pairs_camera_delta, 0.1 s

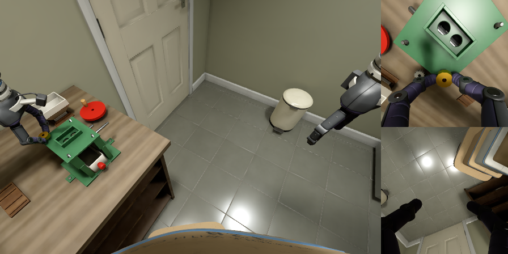R 300 11 384, 0 60 80, -89 37 -27, 69, tips 0 -43 146, 0 42 147. L -418 22 494, 0 60 80, 23 78 -58, 19, tips 0 18 145, 0 -18 146. Base. Camera 571, 0 -60 -80

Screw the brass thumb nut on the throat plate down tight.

R: position x=+0 y=+0 z=+0 grip=-1 index index_x=+0 index_y=+0 index_z=+0 | L: position x=+0 y=-1 z=+0 rotation rx=-0.1 ry=+16.1 rz=+21.7 grip=-15 thumb thumb_x=+0 thumb_y=-17 thumb_z=-7 index index_x=+0 index_y=+26 index_z=-12 | base forward=+0 left=+0 turn_left=+0.0
